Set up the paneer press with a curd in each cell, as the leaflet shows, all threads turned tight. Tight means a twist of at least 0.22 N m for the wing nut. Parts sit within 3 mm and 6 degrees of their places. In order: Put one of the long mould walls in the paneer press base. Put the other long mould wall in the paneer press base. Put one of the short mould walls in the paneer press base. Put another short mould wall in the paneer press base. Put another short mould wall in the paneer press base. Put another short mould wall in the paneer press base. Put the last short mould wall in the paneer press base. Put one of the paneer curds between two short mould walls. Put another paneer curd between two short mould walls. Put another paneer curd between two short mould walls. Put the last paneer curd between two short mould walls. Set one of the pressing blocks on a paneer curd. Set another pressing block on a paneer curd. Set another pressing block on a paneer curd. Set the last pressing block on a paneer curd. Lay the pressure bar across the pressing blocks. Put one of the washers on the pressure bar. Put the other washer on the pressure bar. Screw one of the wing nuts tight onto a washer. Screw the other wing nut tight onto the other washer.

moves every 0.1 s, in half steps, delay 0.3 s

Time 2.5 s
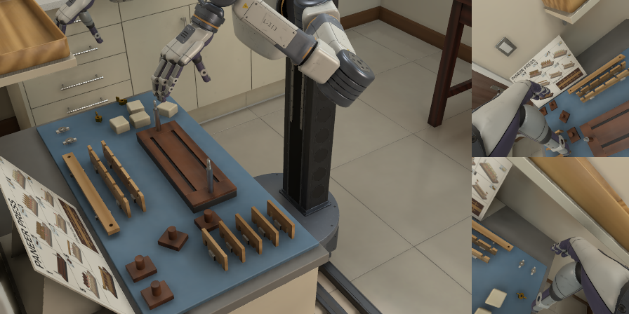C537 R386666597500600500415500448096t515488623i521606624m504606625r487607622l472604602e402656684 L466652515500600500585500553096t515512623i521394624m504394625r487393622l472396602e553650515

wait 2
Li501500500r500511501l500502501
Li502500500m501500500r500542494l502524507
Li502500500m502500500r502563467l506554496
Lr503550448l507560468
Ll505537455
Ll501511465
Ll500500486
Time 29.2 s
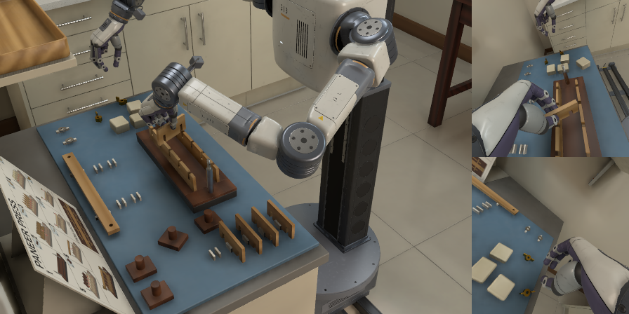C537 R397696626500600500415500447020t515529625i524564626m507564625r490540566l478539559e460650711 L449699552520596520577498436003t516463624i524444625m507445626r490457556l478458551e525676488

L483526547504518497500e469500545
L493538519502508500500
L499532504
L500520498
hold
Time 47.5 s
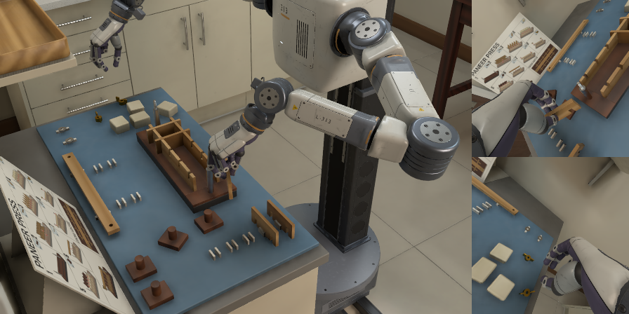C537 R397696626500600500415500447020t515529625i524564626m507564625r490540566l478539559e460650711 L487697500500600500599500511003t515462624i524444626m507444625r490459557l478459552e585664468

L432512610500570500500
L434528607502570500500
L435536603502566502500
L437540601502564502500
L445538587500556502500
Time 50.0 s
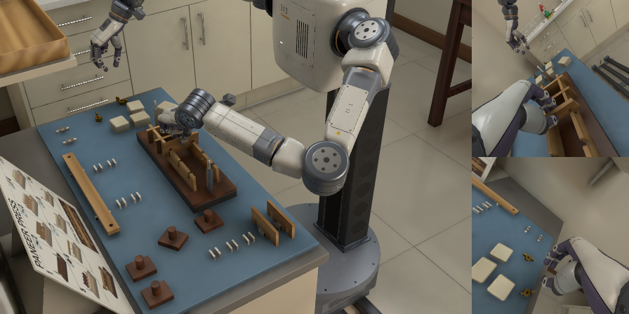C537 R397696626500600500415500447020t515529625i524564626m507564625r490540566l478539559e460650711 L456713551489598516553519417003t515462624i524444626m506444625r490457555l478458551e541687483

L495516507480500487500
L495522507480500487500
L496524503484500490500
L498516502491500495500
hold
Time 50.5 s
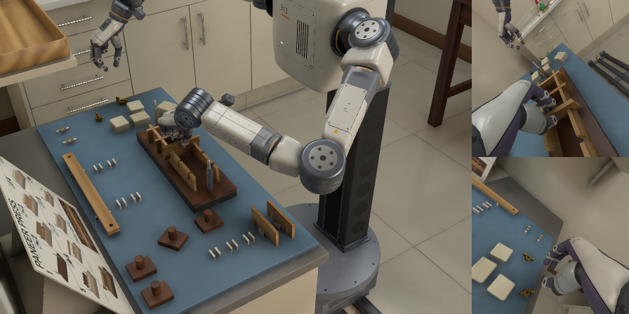C537 R397696626500600500415500447020t515529625i524564626m507564625r490540566l478539559e460650711 L456716551493599508554511416003t515462624i524444626m506443625r490457555l478458551e539686484

L500502500t501489496
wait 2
Lt501494499i499503499m500503499
L500500500t501500500i500499500m500500501
Lt500502500i500498500m500498500
Lt500504500i500496500m500496500
Lt500506500i500493500m500494499r500501502l500501501
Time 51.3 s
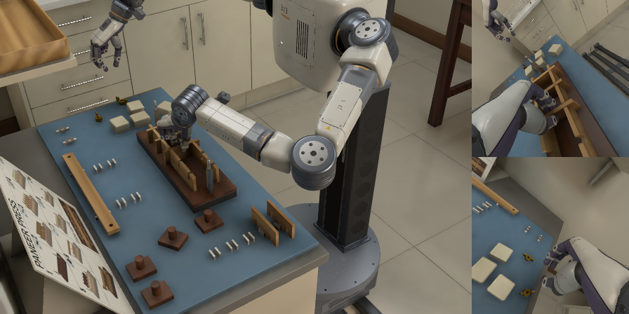C537 R397696626500600500415500447020t515529625i524564626m507564625r490540566l478539559e460650711 L456719551498600501554502416004t515463624i524444626m506443625r490457555l478458551e535685485

Lt500504500i500495500r500502506l501502505
Lm500498500r500501504l500501503
L500484500r500503504l500502505
L500456500r500501505l500500503
L515436481500488500500t500502500i499499500m500499500
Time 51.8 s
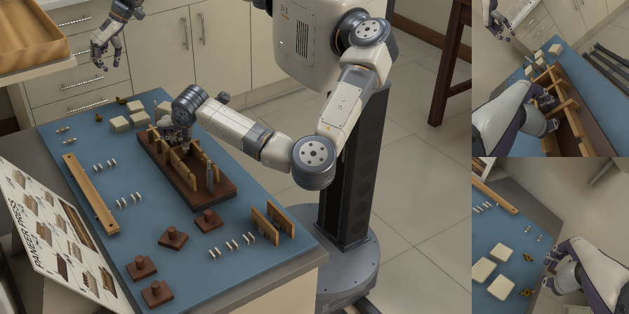C537 R397696626500600500415500447020t515529625i524564626m507564625r490540566l478539559e460650711 L456719551498600501554502416017t515469624i524437626m506437625r490459559l478459554e535685485

L539432453500468500500r500499503l500500502
L561438424500448498500i500499500r500500502
L573446412502440498500
L577452407502436498500l501501501e613460448
L579456407502436498500
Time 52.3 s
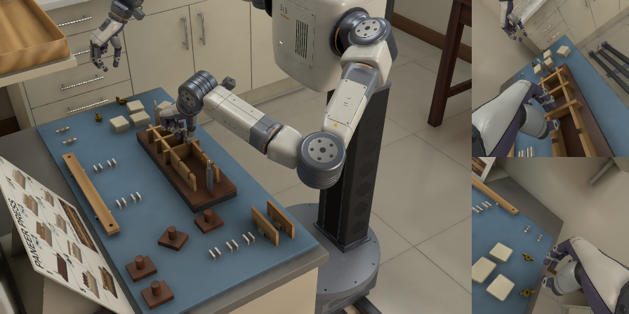C537 R396697627500600500415500447020t515529625i524564626m507564625r490540566l478539559e460650711 L460707545497600501565502424019t515470624i523436626m506436625r490460565l478460558e539680481

L579464407502434498500
L580480405502434498500
L580504403499434496500
L575532407500436498500
L572554414500440498500
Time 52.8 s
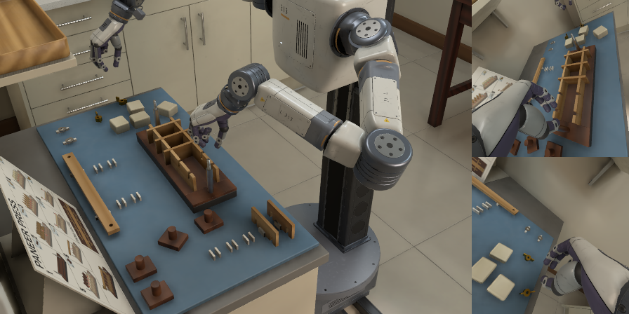C537 R397696626500600500415500447020t515529625i524564626m507564625r490540566l478539559e460650711 L480696522498600501596502471019t515471624i524436626m506436625r490460566l479461559e567671470

L572566414500440498500
L568568417500444498500
L565566421500446498500
L554556433500454498500
L539540453500466498500
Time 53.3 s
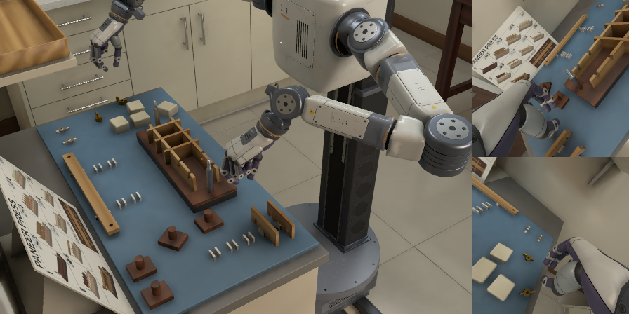C537 R397696626500600500415500447020t515529625i524564626m507564625r490540566l478539559e460650711 L499706499499600500597501524020t515471624i524436626m506436625r490460566l479461559e597663470

L524524472498480498500
L510510488498492500500
L502502498
hold
hold
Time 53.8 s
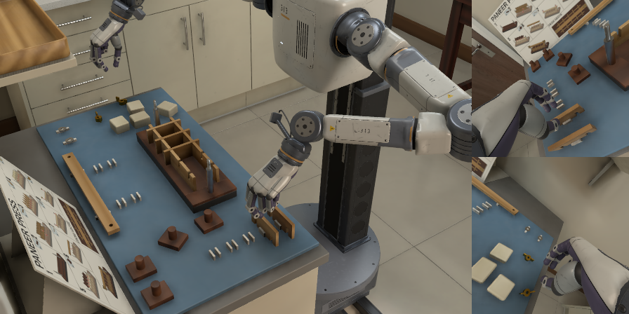C537 R397696626500600500415500447020t515529625i524564626m507564625r490540566l478539559e460650711 L509717486500600500585500552020t515471624i524436626m506436625r490460566l479461559e609657474

hold
L500514500
L500530500
L500540502
L500540502t500495500i500506500m500505500
L500530500
L500518500i500507500m500505500
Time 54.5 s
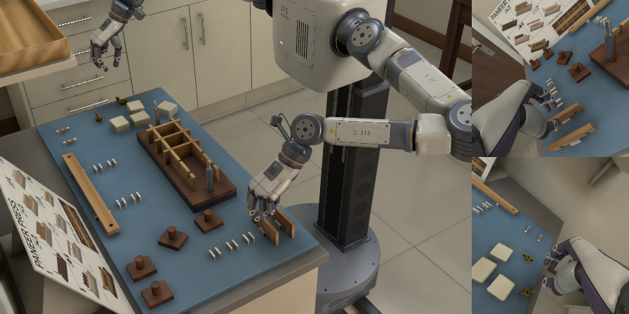C537 R397696626500600500415500447020t515529625i524564626m507564625r490540566l478539559e460650711 L509720486500600500585500552020t515471624i524436626m506436625r490460566l479461559e609658474

L500508500t500496500i500507500m500505500
Lt500496500i500507500m500505500
Lt500496500i500504499m500505500
Lt500499500i499504499m500501500
Lt501494498i498505498m500502498r500499499
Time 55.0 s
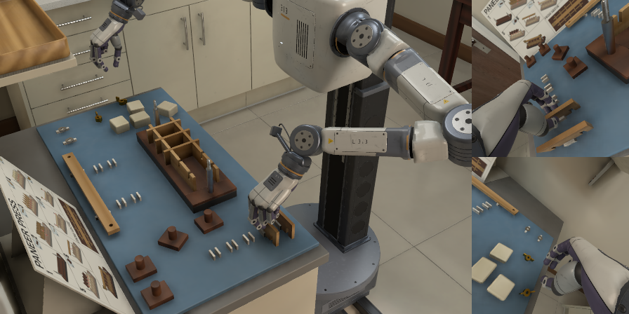C537 R397696626500600500415500447020t515529625i524564626m507564625r490540566l478539559e460650711 L509726486500600500585500552007t515465624i524443626m506442625r490460566l479461559e608660474

Lt501489496i498507497m500503497r500500497l500500498
Lt501487495i498508497m500505497l501500497
Lr500500497
Lr500500497l501499497
L500484500r500500497
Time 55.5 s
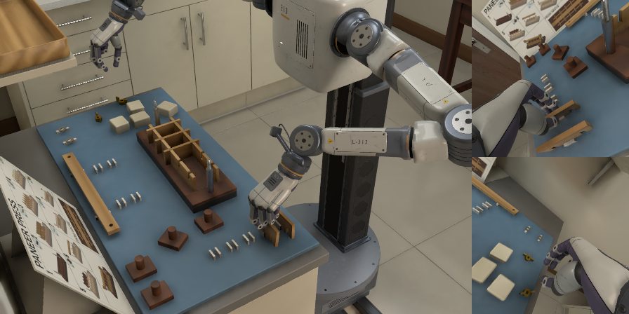C537 R397696626500600500415500447020t515529625i524564626m507564625r490540566l478539559e460650711 L509726486500600500585500552004t515465624i524446626m506445625r490460565l479461559e608660474

L498454502r500500497l500500498
L486428516500514500500r500500497l500500498
L464418542500536500500
L443418563500556500500e453514485
L431420575502566500500t502489497r499499498l500499498e430520478
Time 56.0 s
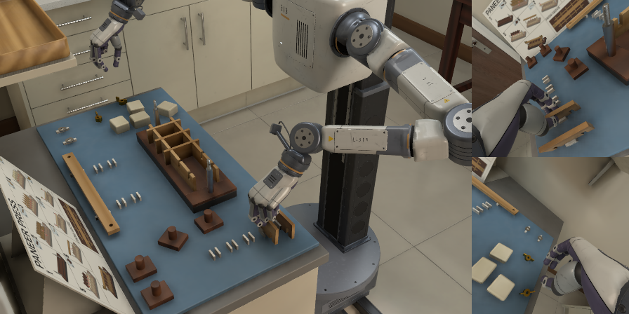C537 R397696626500600500415500447020t515529625i524564626m507564625r490540566l478539559e460650711 L509723486500600500585500552003t514464624i524446626m506445625r491460560l479460554e609659474

L425422580502570500500e408528478
L426422582500572500500e395528478
L428426582500572500500r500498499l500499499
L428432582500572500500
L426454584500572500500
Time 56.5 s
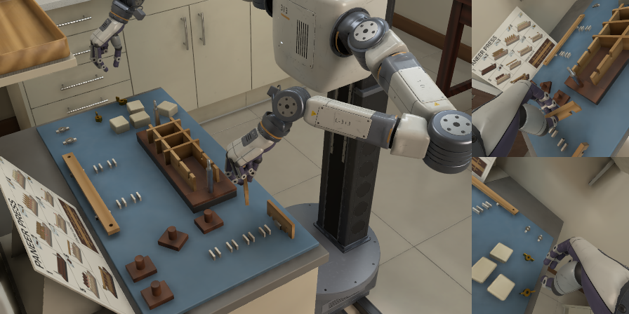C537 R397697626500600500415500447020t515529625i524564626m507564625r490540566l478539559e460650711 L496703501500600500600500510003t514464624i524446626m507445625r490460557l479459552e596662470

L426486584500572500500
L426520582502572500500
L428544582502572502500
L436554571500564502500
L452552554500548502500
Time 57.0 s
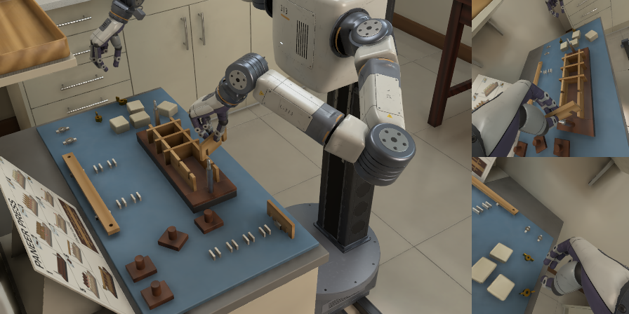C537 R397696626500600500415500447020t515529625i524564626m507564625r490540566l478539559e460651711 L478689522500600500586499449003t514464624i524446626m507445625r490458556l478458551e564668469

L471548533500530502500
L488548516500514502500t503488496r500499499
L498538502
hold
L500504498
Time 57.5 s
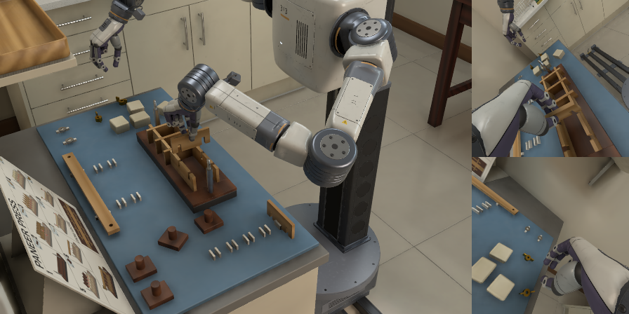C537 R396696626500600500415500447020t515529625i524564626m507564625r490540566l478539559e460651711 L463701538500600500553500415003t514464624i524446626m507445625r490458556l478458551e542676478

L500500500
hold
L500500500500498500500
L500504500507492503500
L498510500515486506500
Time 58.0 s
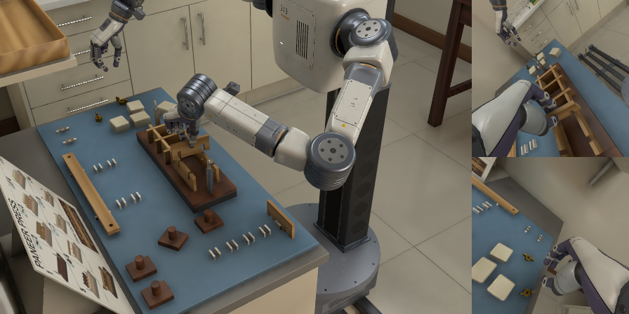C537 R397696626500600500415500447020t515529625i524564626m507564625r490540566l478539559e460651711 L463706538500600500551501414003t515464624i524446626m507445625r490457556l478458551e542678479

L500518498522488509500
L501526496522494513500
L504530497516500510500
L502528500
L500522500
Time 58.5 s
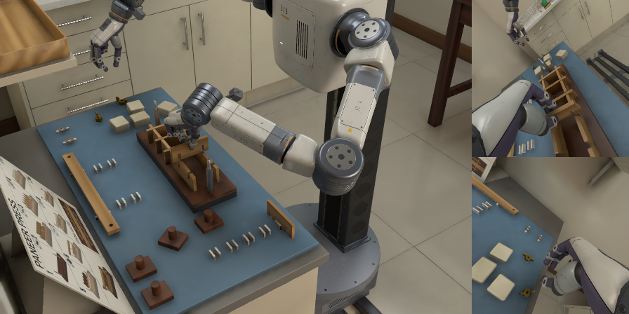C537 R397696626500600500415500447020t515529625i524564626m507564625r490540566l478539559e460651711 L463708539495599511557512419003t515464624i524446626m507445625r490457556l478458551e547682478

L500516498e504498499
L501510496498500498500
L503508495495500497500
L500514500487500492500
L495516507480500489500
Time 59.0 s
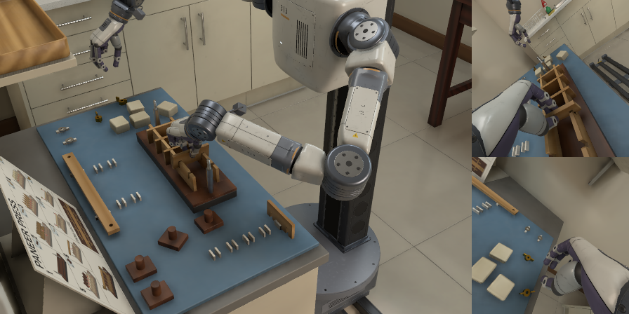C537 R397696626500600500415500447020t515529625i524564626m507564625r490540566l478539559e460650711 L463714539492598515556517419003t515464624i524446626m507445625r490457556l478458551e552686479

L495522507480500489500
L497522505484500490500
L500516502
hold
hold
